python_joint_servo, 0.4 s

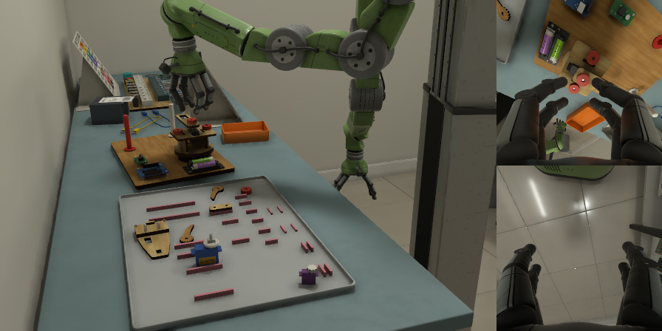R joints 92 2 -10 68 161 70 61, 71 -459 519, 0 0 -100, 99 13 0, 126, tips 18 -74 147, 18 74 147, -18 74 147, -18 -74 147. L joints -22 23 57 33 124 151 -73, 560 -26 980, -6 -8 -99, 81 -58 -1, 36, tips 18 26 147, 18 -26 147, -18 -25 146, -18 25 147. Torso joints 710. Base. Camera 314 1283 1314, 8 -93 -36, -100 -7 -3
right.servo_j([1.612, 0.031, -0.182, 1.192, 2.806, 1.225, 1.059])
right.gripper.move(0.126)
right.move_thumb(0.018, -0.074, 0.147)
right.move_index(0.018, 0.074, 0.147)
right.move_middle(-0.018, 0.074, 0.147)
right.move_ring(-0.018, -0.074, 0.147)
left.servo_j([-0.386, 0.402, 0.993, 0.567, 2.160, 2.631, -1.280])
left.gripper.move(0.036)
left.move_thumb(0.018, 0.026, 0.147)
left.move_index(0.018, -0.026, 0.147)
left.move_middle(-0.018, -0.025, 0.146)
left.move_ring(-0.018, 0.025, 0.147)
torso.move(0.710)
base.move(0.000, 0.000, 0.000)

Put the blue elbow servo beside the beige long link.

right.servo_j([1.611, 0.031, -0.184, 1.197, 2.804, 1.230, 1.059])
left.servo_j([-0.220, 0.133, 1.374, 0.431, 2.163, 2.599, -1.557])
left.gripper.move(0.024)
left.move_thumb(0.018, 0.024, 0.147)
left.move_index(0.018, -0.024, 0.146)
left.move_middle(-0.018, -0.023, 0.146)
left.move_ring(-0.018, 0.024, 0.147)
torso.move(0.709)
